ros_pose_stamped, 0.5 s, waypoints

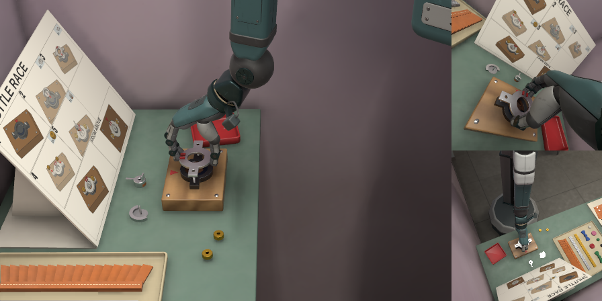R 538 190 71, 0 0 -100, 94 34 0, 57, tips 15 9 125, 24 81 126, 6 81 126. Base. Camera -212 913 861, 54 -59 -60, -75 -65 -4
pose: {position: {x: 0.5380, y: 0.1899, z: 0.0714}, orientation: {x: 0.574, y: 0.819, z: 0.000, w: 0.000}}
gripper: {position: 0.0569}
thumb: {thumb_x: 0.0153, thumb_y: 0.0093, thumb_z: 0.1247}
index: {index_x: 0.0238, index_y: 0.0814, index_z: 0.1258}
middle: {middle_x: 0.0064, middle_y: 0.0810, middle_z: 0.1258}
base: {forward: 0.0000, left: 0.0000, turn_left: 0.000}

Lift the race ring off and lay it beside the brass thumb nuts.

pose: {position: {x: 0.4334, y: 0.2926, z: 0.0809}, orientation: {x: 0.452, y: 0.892, z: 0.000, w: 0.000}}
gripper: {position: 0.0423}
thumb: {thumb_x: 0.0163, thumb_y: 0.0263, thumb_z: 0.1235}
index: {index_x: 0.0229, index_y: 0.0730, index_z: 0.1252}
middle: {middle_x: 0.0064, middle_y: 0.0718, middle_z: 0.1241}
